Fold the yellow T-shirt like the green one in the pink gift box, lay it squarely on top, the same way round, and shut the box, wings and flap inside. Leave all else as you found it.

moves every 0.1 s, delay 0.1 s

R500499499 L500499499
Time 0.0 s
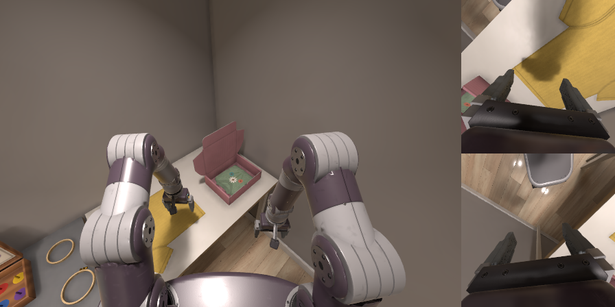C544 R539685329500600501400500503094e541560311 L444691358500600499400500502094e448572326 E501544

B502500503
B506499512
B511499524
B516498536
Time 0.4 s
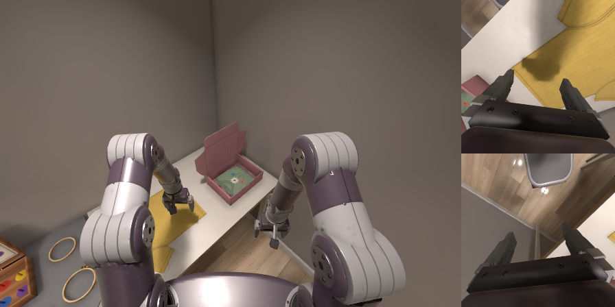C544 R539685329500600501400500503094e541560312 L444690359500600499400500502094e448572328 E501544

B522498546
B527498555
B531498564
R500500500 B533498571
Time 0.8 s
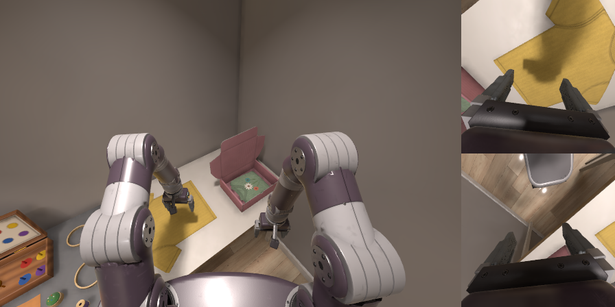C544 R539685329500600501400500503094e541560311 L444691359500600499400500502094e447572327 E501544

B536498575
B537498578
B538498580
B537498579
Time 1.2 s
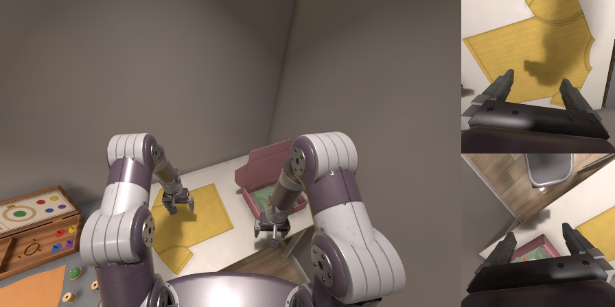C544 R539685329500600500400500503094e541561311 L444691358500600499400500502094e447572327 E501544

B536498575
B534499571
B531499565
B527498557
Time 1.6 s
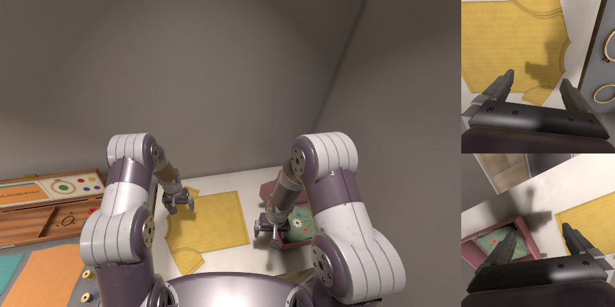C544 R539685328500600500400500503094e541560310 L444691358500600499400500502094e447572326 E501544

B522498547
B517498536
B512499525
B506499513
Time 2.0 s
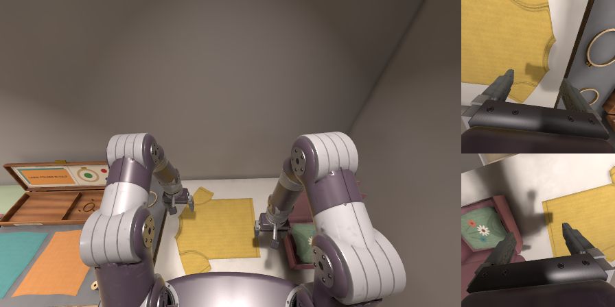C544 R539685328500600500400500503094e541560310 L444691358500600499400500502094e448572326 E501544

hold
hold
hold
hold
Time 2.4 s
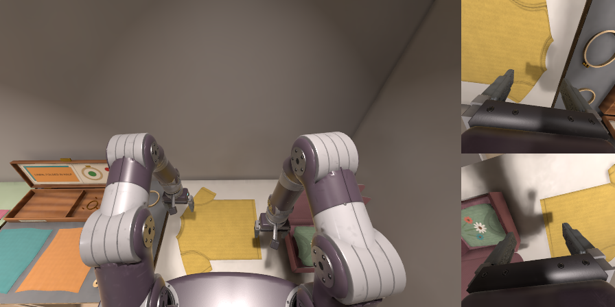C544 R539685329500600501400500503094e541560311 L444690358500600499400500502094e448572327 E501544

hold
hold
hold
hold
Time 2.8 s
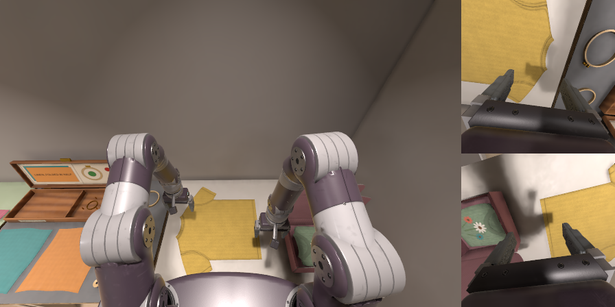C544 R539685329500600500400500503094e541560311 L444691358500600499400500502094e448572326 E501544

E500503
E499520
E497546
E495567
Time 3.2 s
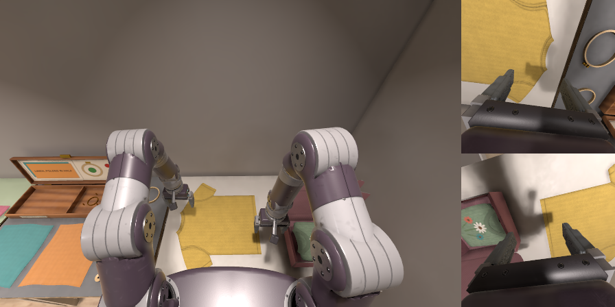C548 R538684329500600501400500503094e541559312 L443690359500600499400500502094e447571327 E501548

E495568
E496548
hold
hold
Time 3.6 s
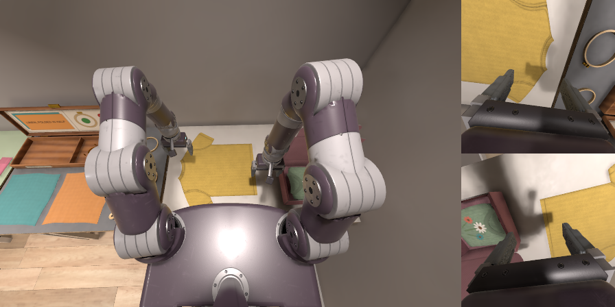C561 R537681333500600501400500501094e539556315 L441686360500600499400500500094e446568329 E500561

hold
hold
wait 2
R494501504500500500460 L505502509500502500460
R487503510500500500460 L509505520501503500460
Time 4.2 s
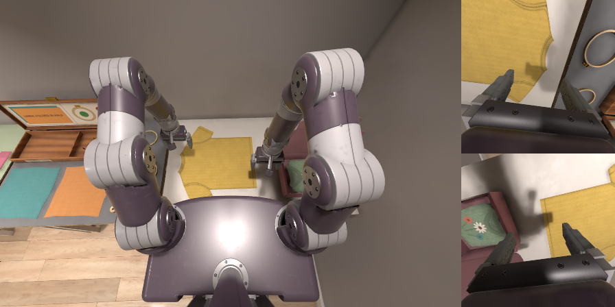C562 R536681333500600500400500501092e539557316 L441686361500600499400500500094e446569329 E500562

R482505517500500500464 L512507528501504500460
R481507522 L514508533501506500488
R481508527500499500500 L515510535502507499500
R482510532 L516511536502507499500
